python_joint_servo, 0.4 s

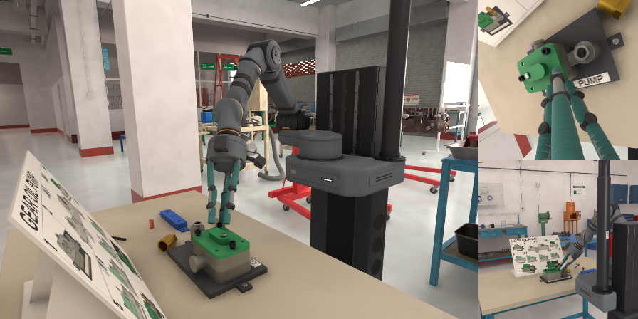R joints 101 -118 35 108 78 21 -81, 504 84 884, 43 45 -78, 34 -88 -32, 24. Torso joints 686. Base. Camera 815 610 1139, -56 -80 -19, -82 58 -3
arm.servo_j([1.759, -2.052, 0.608, 1.886, 1.360, 0.367, -1.411])
arm.gripper.move(0.024)
torso.move(0.686)
base.move(0.000, 0.000, 0.000)

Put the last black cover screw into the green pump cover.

arm.servo_j([1.484, -1.832, 0.488, 2.006, 1.169, 0.322, -1.136])
arm.gripper.move(0.000)
